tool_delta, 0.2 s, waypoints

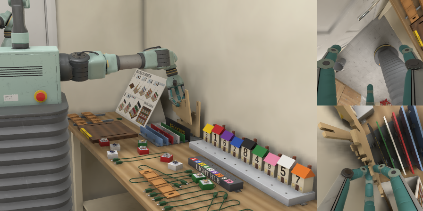R 115 504 2072, 28 95 -13, -83 31 47, 2, tips 0 -7 145, 10 9 146, -6 0 145. L -753 326 2127, 0 100 0, 96 0 27, 142, tips 0 82 147, 71 -41 147, -71 -41 147. Base. Camera 666, 0 24 97, 100 -1 0

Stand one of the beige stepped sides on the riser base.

R525526482499496481532t500525482i467478470m532485470 L500500500500500500500 B500500500
